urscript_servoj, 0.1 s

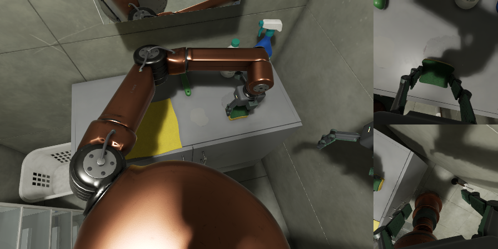R joints 88 83 -63 129 109 -93 68, 480 -270 235, 0 0 -100, 0 -100 0, 138. L joints 74 38 -63 85 -109 93 -76, 584 74 34, 8 7 -99, 70 -72 0, 78. Torso joints 362. Camera 95 32 820, 36 23 -91, 53 -84 0
servoj([1.5416, 1.4410, -1.0916, 2.2574, 1.9034, -1.6176, 1.1855]) # right
rq_move(0) # right
servoj([1.2955, 0.6621, -1.1053, 1.4872, -1.8942, 1.6228, -1.3350]) # left
rq_move(111) # left
set_torso([0.362])

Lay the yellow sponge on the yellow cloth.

servoj([1.2950, 0.6373, -1.1134, 1.5270, -1.8953, 1.6350, -1.2751]) # left
rq_move(112) # left
